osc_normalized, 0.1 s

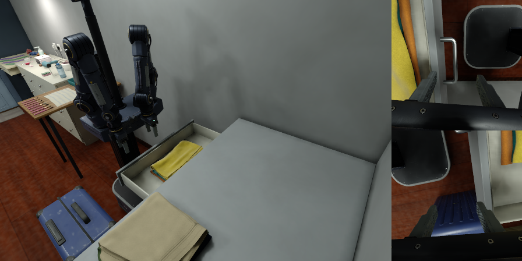R 262 -195 882, 2 1 -100, 99 -11 2, 66. L 281 -6 882, 2 0 -100, -99 10 -2, 66. Base. Camera 1179 -581 1600, -56 59 -58, 76 64 -8

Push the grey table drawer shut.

[0.010, 0.002, -0.003, -0.002, 0.004, 0.000, -0.20, 0.010, 0.001, -0.003, 0.000, 0.000, 0.000, -0.20, 0.003, 0.001, 0.000]
